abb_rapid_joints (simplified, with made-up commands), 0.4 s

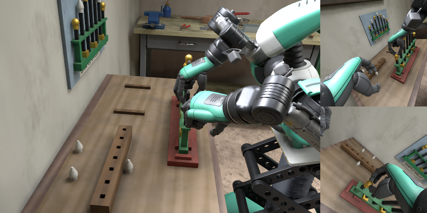R joints 140 -3 -87 87 86 -89 86, 449 179 228, 1 1 -100, 100 9 1, 11, tips 15 36 123, 24 61 125, 6 62 126, -10 40 66, -21 39 60. L joints 128 99 -76 101 131 -83 -14, 423 384 274, 2 -41 -91, -83 50 -25, 37, tips 15 -21 124, 24 -73 125, 6 -73 125, -10 -40 66, -21 -39 60. Torso joints 129. Base. Camera 497 935 615, 5 -88 -48, -100 -8 5
T_ROB_R: MoveAbsJ [139.9,-3.3,-87.3,86.7,86.0,-89.0,85.9], v10, fine, tool0;
T_ROB_R: g_MoveTo 10.8;
T_ROB_R: Set_thumb [15.2,36.1,123.2];
T_ROB_R: Set_index [23.6,61.5,125.2];
T_ROB_R: Set_middle [6.2,62.2,126.3];
T_ROB_R: Set_ring [-9.6,39.9,66.2];
T_ROB_R: Set_little [-21.2,39.3,59.7];
T_ROB_L: MoveAbsJ [127.7,99.0,-76.5,101.2,131.4,-82.8,-14.0], v10, fine, tool0;
T_ROB_L: g_MoveTo 36.9;
T_ROB_L: Set_thumb [14.9,-21.1,124.2];
T_ROB_L: Set_index [23.8,-72.5,125.4];
T_ROB_L: Set_middle [5.8,-73.5,125.1];
T_ROB_L: Set_ring [-9.8,-40.0,66.0];
T_ROB_L: Set_little [-20.9,-39.5,59.5];
Set_torso [129.2];
Set_base [0.0,0.0,0.0];

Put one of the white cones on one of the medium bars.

T_ROB_R: MoveAbsJ [144.7,-1.4,-85.5,83.5,91.3,-91.0,80.9], v150, fine, tool0;
T_ROB_R: g_MoveTo 25.3;
T_ROB_R: Set_thumb [15.2,27.7,123.8];
T_ROB_R: Set_index [23.6,65.8,125.2];
T_ROB_R: Set_middle [6.2,67.9,126.1];
T_ROB_R: Set_ring [-9.6,39.9,66.3];
T_ROB_R: Set_little [-21.0,39.3,58.9];
T_ROB_L: MoveAbsJ [123.2,90.0,-81.5,97.4,132.1,-78.9,-30.8], v200, fine, tool0;
T_ROB_L: g_MoveTo 37.4;
T_ROB_L: Set_thumb [14.9,-20.4,124.6];
T_ROB_L: Set_index [23.8,-73.2,125.9];
T_ROB_L: Set_middle [5.8,-73.2,125.1];
T_ROB_L: Set_ring [-9.9,-39.9,65.9];
T_ROB_L: Set_little [-20.6,-39.5,59.6];
Set_base [0.2,0.1,0.0];
